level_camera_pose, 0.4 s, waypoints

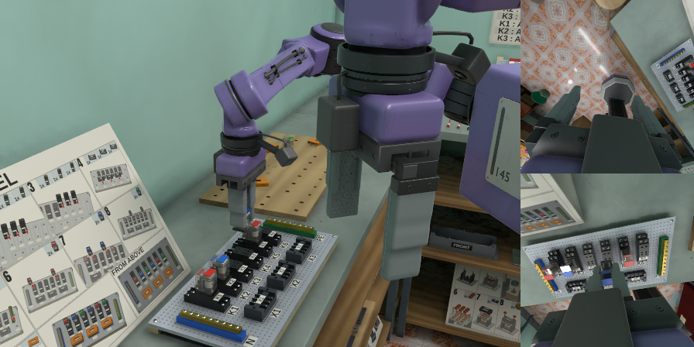R -29 434 834, 0 100 0, 40 0 91, 20. L 92 219 397, 0 100 0, -28 0 96, 94. Camera 549, 0 39 92, 100 -1 0
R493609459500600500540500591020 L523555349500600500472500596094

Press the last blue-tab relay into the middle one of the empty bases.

R493617459500600500540500591000 L523555349500600500471500596094
